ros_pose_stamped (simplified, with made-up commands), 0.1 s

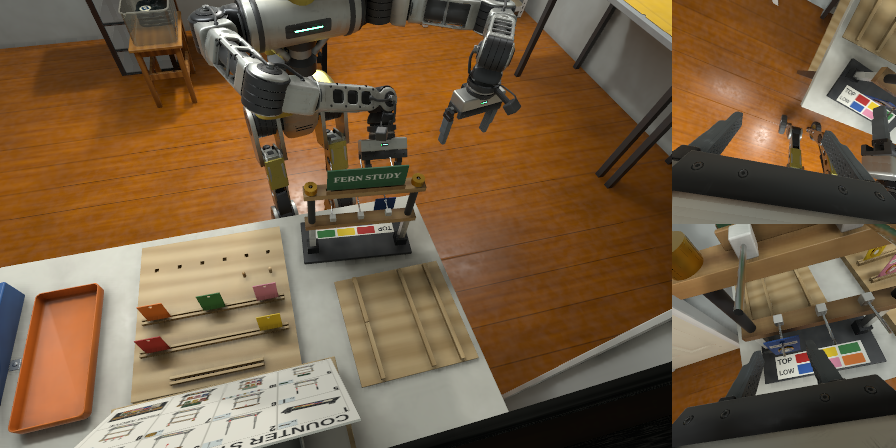R 471 57 165, 65 -18 -74, -27 -96 0, 58. L 444 278 253, 0 0 -100, 0 -100 0, 110. Base. Camera 980 -308 898, -51 24 -83, 39 92 3
right_pose: {position: {x: 0.4712, y: 0.0569, z: 0.1651}, orientation: {x: 0.923, y: -0.126, z: 0.361, w: 0.048}}
right_gripper: {position: 0.0582}
left_pose: {position: {x: 0.4438, y: 0.2783, z: 0.2526}, orientation: {x: 1.000, y: 0.000, z: 0.000, w: 0.000}}
left_gripper: {position: 0.1100}
base: {forward: 0.0000, left: 0.0000, turn_left: 0.000}

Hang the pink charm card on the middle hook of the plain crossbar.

right_pose: {position: {x: 0.4476, y: 0.0514, z: 0.1781}, orientation: {x: 0.923, y: -0.122, z: 0.361, w: 0.046}}
right_gripper: {position: 0.0682}
left_pose: {position: {x: 0.4437, y: 0.2784, z: 0.2531}, orientation: {x: 1.000, y: 0.000, z: 0.000, w: 0.000}}
base: {forward: 0.0002, left: 0.0000, turn_left: 0.000}
